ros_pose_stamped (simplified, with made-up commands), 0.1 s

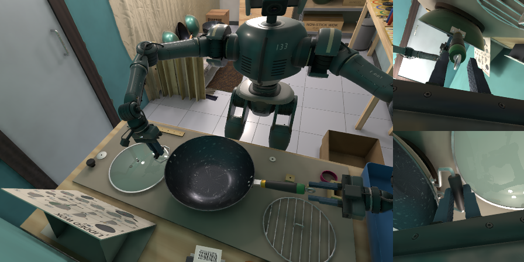R 531 -312 107, 0 33 -94, 0 -94 -33, 17. L 534 249 139, 0 -96 -27, 98 6 -21, 32. Base. Camera 954 110 748, -63 -35 -69, -39 91 -10
right_pose: {position: {x: 0.5306, y: -0.3124, z: 0.1071}, orientation: {x: -0.986, y: -0.001, z: -0.003, w: 0.169}}
right_gripper: {position: 0.0174}
left_pose: {position: {x: 0.5335, y: 0.2495, z: 0.1386}, orientation: {x: 0.499, y: 0.622, z: -0.472, w: 0.377}}
left_gripper: {position: 0.0321}
base: {forward: 0.0000, left: 0.0000, turn_left: 0.000}

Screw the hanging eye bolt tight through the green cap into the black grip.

right_pose: {position: {x: 0.5304, y: -0.3103, z: 0.1036}, orientation: {x: -0.985, y: -0.002, z: -0.001, w: 0.170}}
right_gripper: {position: 0.0126}
left_pose: {position: {x: 0.5333, y: 0.2493, z: 0.1383}, orientation: {x: 0.500, y: 0.621, z: -0.471, w: 0.377}}
left_gripper: {position: 0.0001}
base: {forward: 0.0000, left: -0.0002, turn_left: 0.000}
